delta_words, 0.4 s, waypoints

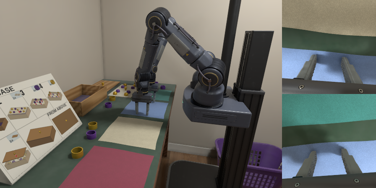R 68 447 1208, 0 100 0, 97 0 -25, 51. L 14 447 994, 0 100 0, -97 0 24, 51. Base. Camera 464, 1 32 95, 100 -2 0

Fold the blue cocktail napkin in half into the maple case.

R down 5 L down 5 B500500500
